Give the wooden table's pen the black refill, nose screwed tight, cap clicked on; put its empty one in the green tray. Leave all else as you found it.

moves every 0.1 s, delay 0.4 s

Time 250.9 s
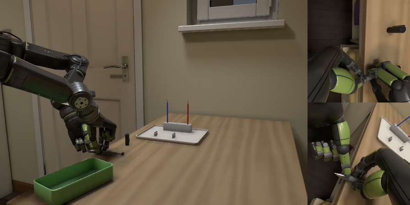C510 R455577465500600500543500590006t513536624i524555624m507558625r490543556l478542551e394499399 L448579471548539421481417447000t517459624i517451623m506456567r490459560l479460554e413511560

L498504493512500497500t501472486i505522487
L499504494512500496500t500471485i505523486m500500499r499500499
L499505494512501496500i505524485
L499505494513501497500t500470484i505525485l501500499
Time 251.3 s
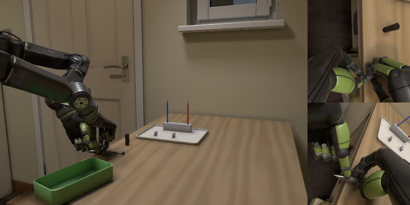C510 R455577465501600500543499590006t512535624i524554623m507558625r490543556l478542551e394499399 L447579470550549429476429434000t519459624i517451624m506456566r490458558l478459553e417510552

L499505495513500497500t500468483i506526484m500499499r500499499
L500505495513500497500t500468482i506527483l500500499
L500506496513500497500t499468482i506527483m500500499
L500506496512500497500t499467481i506528482m500500499r500500499
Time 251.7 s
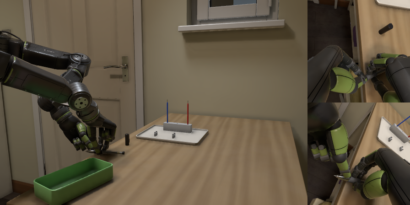C510 R455577465501600500543499590006t512535624i524554623m507558625r490543556l478542551e394499399 L447579470554556437472441424000t520459624i517451624m506456565r490458558l478459552e420510546

L500507497512500497500
L501507497508500499500
L501507498
hold
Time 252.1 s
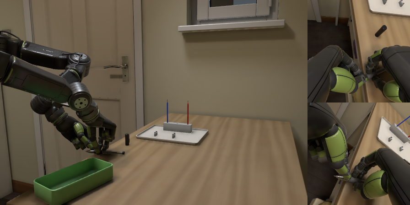C510 R455577465501600500543499590006t511535624i524554623m507559625r490543556l478542551e394499399 L447579469557563448469458415000t522458623i517451624m506455564r490457557l478459551e422510537

hold
L501503499
L501499500t499469483
L501494501t497478489i504520489m500500502r500500502l501500501
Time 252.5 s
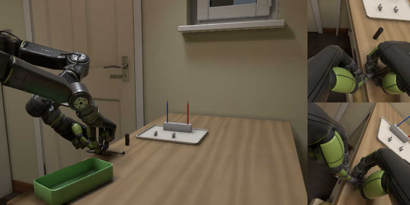C510 R455577465501600501543499590006t511535624i524554623m507559625r490543556l478542551e394499399 L447579469560566454468468411000t522458623i517451624m506455563r490457556l478459551e423510532

L501490504t495495497i501503497m500502507r500502506l501502503
L498488512t493517502i498485502m500501509r500502505l501503506
L495488521t491519503i498484502m500500504r500502507l501502507
L493487526498500500500m500500502
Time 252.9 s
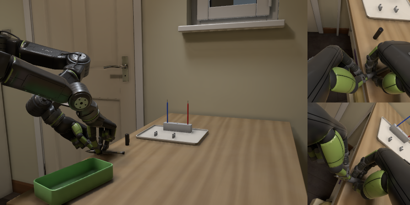C510 R455577465500600501543499590006t512535624i524554623m507558625r490543556l478542551e394499399 L447578469559567455468468411000t522456623i517450624m506455563r490457556l478459551e423509532

L492486526496500501500m500500502
L493488521496500502500m500500502r500500502
L495492513497500501500t500501500m500500502r500500501
L497496505
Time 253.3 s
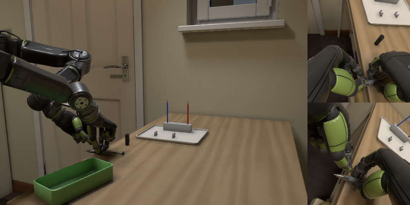C510 R456577465500600500543499590006t512535624i524554623m507558625r490543556l478542551e394499399 L446573476559567455468468411007t516469624i515437625m506456571r490460564l479462558e422505541

hold
Lm500500501
hold
hold
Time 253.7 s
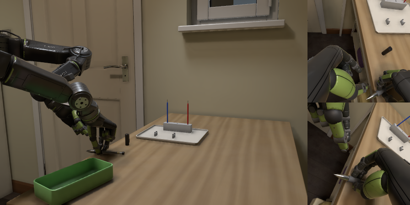C510 R456577465500600500543500590006t512535624i524554623m507558625r490543556l478542551e394499399 L443569484558565451468462413013t515473625i515434626m506456573r490460566l479461559e420502550

Lt500504501i500494501m500500504
Lt500516502i501482502m499497521
Lt500529500i504471500m498475542
Lt500533498i506469498m497447545
Lt500525497i506478497m501443528
Li505489498m502466508
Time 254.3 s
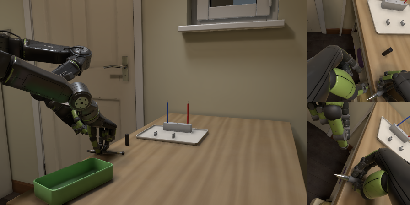C510 R456577465500600500543500590006t512535624i524554623m507558625r490543556l478542551e394499399 L443569484558565451468463413014t515473625i515432626m506456575r490460566l479461559e420502550

Lm502483500
hold
Lt500498501i501502501m501500500
L501499502498498501500t500483501i500514501m500511499
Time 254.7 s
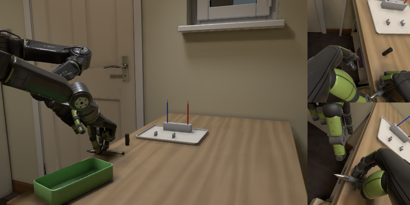C510 R456577465500600500543500590006t512535624i524554623m507558625r490543556l478542551e394499399 L443569484558565451468463413089t515508624i521397625m504411626r490460566l479461559e420502550

L502498504496495502500
L503496507494493503500t500487500i500511500m500512500
L503496508493492503500t500489500i500509500m500513501
L503495509491490503500t500486500i500511500m500512500
